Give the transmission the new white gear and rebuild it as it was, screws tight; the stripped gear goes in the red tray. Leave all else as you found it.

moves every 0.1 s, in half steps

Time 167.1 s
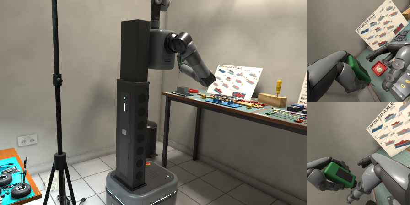C512 R572521757452514586587521545094t516491623i529601625m506602625r487540566e587534619 L565513769500600500414500450036t516482623i526430625m506430625r484413621e455462759

hold
hold
R493500508t500507501i500496500m500495500
R488502520t500512501i499491500m500490500
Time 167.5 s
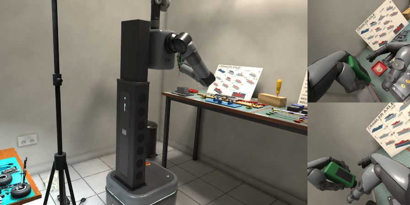C512 R571521757452514586587521545091t516493624i528599626m506601625r487540566e587534620 L565513769500600500414500450036t516482623i526430625m506430625r484413621e455462759

R482504532t500512500i499492499m500489500
R479506537t500509499m500489499 L500498500
R477506539t500509500i500494499m500488500e482498538
R478504536t500512500i499490500m500488500e483496537
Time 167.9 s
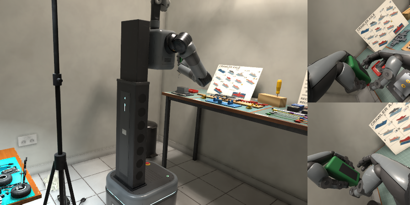C512 R567522765451514586587521545064t517507624i527589625m506586624r487540566e583534628 L565513770500600500414500450036t516482623i526430625m506430625r484413621e455462759

R481504531t500511500i499489500m500489500e483498529
R485504522i499490500m500499500e486500521
R487500513t501502500i500501500m500498500
Rt501501500i500503500r500500498
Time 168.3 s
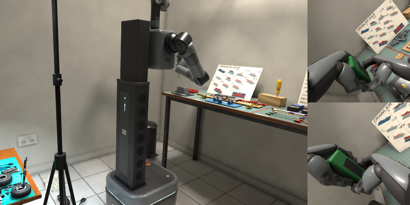C512 R564523770451514586587520545046t516516624i526578625m506580625r487540566e581534633 L565513770500600500414500450036t516482623i526430625m506430625r484413621e455462759

Rt501507499i500498499m500492499r500500497
Rt500509499i500495499m500492499
Rt500510499i500494500m500493499r500501498
Rt501511498i500495500m500493499r500501498 L499498498
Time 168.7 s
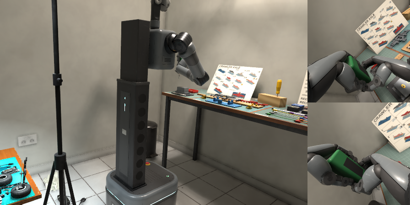C512 R564523770451514586587520545040t516518624i526576624m506575624r487540563e581534633 L565513769500600500414500450036t516482623i526430625m506430625r484413621e455462759

Rt501512498i500495500m500492499r500501498
Rt502514497i500495499m500491498r500500498
R502500499500500500500t502514498r500500497
Rt502509499i500498500m500494499
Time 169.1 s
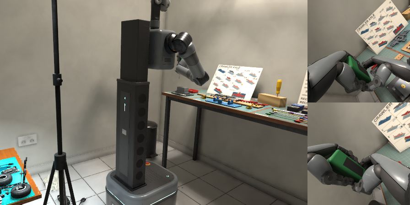C512 R564523770451514586587520546036t516520623i526573624m506572625r487541561e581534633 L565513769501600500413501450036t516482623i526430625m506429625r484413621e455462759

Rt502506499i500499500m500496499r500501497
Rt502505500m500498499
Rt501504500i500501500r500501500
Rt501503500m500499499r500500502
Rt501502500
Rt500501500i500499500m500499500r500499500
Rt500500499i500499500m500499500r500500498
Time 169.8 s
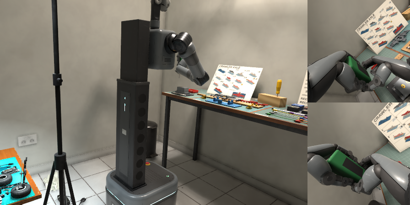C512 R564523770451514586587520546039t517518624i526574624m506573625r487542560e581534633 L565513769501600500413500450036t516482623i526430625m506429625r484413621e455462759

Rt500499500i500501500m500501500
Rt500499500i500503500m500502500
Rt500498500i500504500m500503500
R499498498t501495500i501506500m500507500r500500501
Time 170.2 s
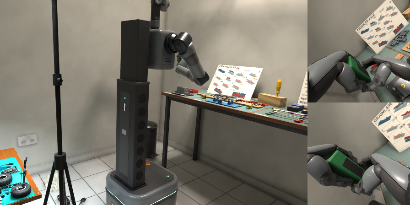C512 R564523770451514586587520546045t516515623i526577624m506575625r487542558e581534633 L565514769500600500414500450036t516482623i526430625m506430625r484413621e455462759

Rt501489500i501510500m500512499r500499505
Rt500486500i501514500m500515499r500498506
Rt500490500m500512500r500499505
Rr500500504
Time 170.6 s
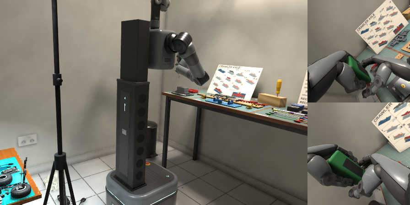C512 R564523770451514586587520546073t517502624i528591625m506592625r487540564e581534633 L565513769500600500414500450036t516482623i526430625m506430625r484413621e455462759

Rm500502500r500500503
R500498497
R507496484
R518494468
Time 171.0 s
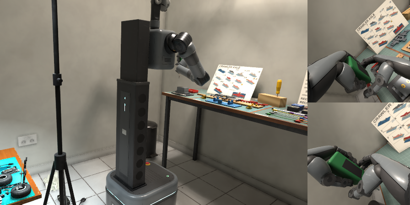C512 R565522769451514586587520546075t517501624i528592624m506592625r487540566e581534632 L565514770500600500414500450036t516482623i526430625m506430625r484413621e455462759

R528492452
R537492440500498497500e539492440 L499498496
R550500434492488483500e576456432 L499508483499500498500
R558510435484476467500e602414429 L498518468498500497500
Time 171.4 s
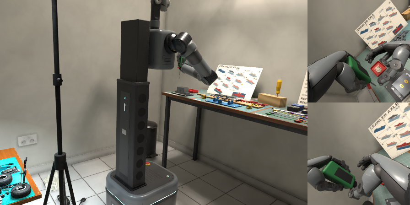C512 R574522756448522583586515550075t517501624i528592624m506592625r487540566e591531620 L565515767501600499414501450036t516482623i526430625m506430625r484413621e454462759

R558512441479470458500 L497530451498500494500
R553510448478468456500 L494538441497500493500
R548508454478468456500 L491548441497500493500
R543506458478470456500 L492552452497500493500
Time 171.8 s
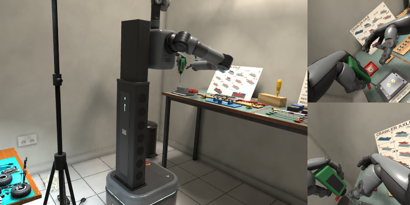C512 R585525744443551565575499567075t517501624i528592624m506592625r487540566e609506608 L564524756506600497414504450036t516482623i526430625m506430625r484413621e452463759

R538506462478470459500 L496550473498500494500
R538508464478470459500 L498544491
R540508463478470456500e509356505 L499534498e502508503
R537508463478470456500e497358515 L499524498
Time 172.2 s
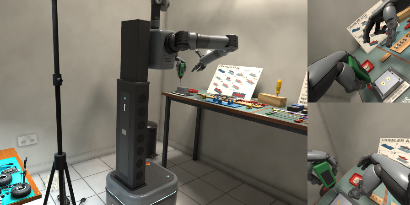C512 R594528735452576543557490582075t517501624i528592624m506592625r487540566e614477607 L564534753508600497414505449036t516482623i526430625m506430625r484413621e453466759

R536506461478470456500e485366517 L500512497
R534506460478470456500e475376523
R537508460478470456500
R540512458476470458500
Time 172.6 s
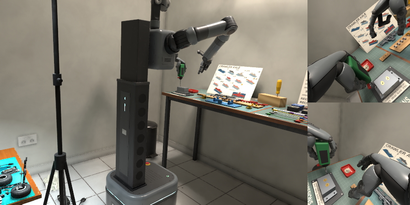C512 R602530726471594520534490594075t517501624i528592624m506592625r487540566e610452611 L564535753508600497414505450036t516482623i526430625m506430625r484413621e454467759

R544512452478472456500e455406531
R547512450478472456500e467438513
R542514451481476464500e486474498
R535512457486480473500e500496484
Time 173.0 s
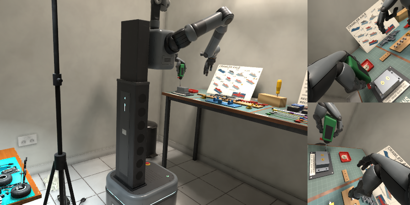C512 R613533715497600504514497599075t517501624i528592624m506592625r487540566e603438614 L563535753508600497414505450036t516482623i526430625m506430625r484413621e454467759

R520508474492490486500e504506486
R507504492496496495500
hold
L497496502
